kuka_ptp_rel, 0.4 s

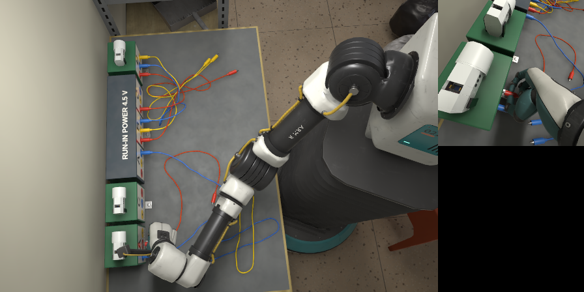R joints 27 20 58 -5 -94 160, 451 -505 34, 41 -21 -89, -89 -30 -34, 0, tips 18 36 106, 21 56 108, 7 45 62, -10 43 56, -22 42 50. Torso joints 418. Base. Camera 390 -313 1094, -27 -10 -96, -35 94 0

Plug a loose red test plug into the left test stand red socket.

PTP_REL {A1 0.21, A2 0.05, A3 -0.38, A4 0.01, A5 0.19, A6 -0.07}
GRIP(0.0)
SET_thumb({thumb_x 2.0, thumb_y 7.9, thumb_z -5.8})
SET_index({index_x 2.1, index_y -6.6, index_z -5.5})
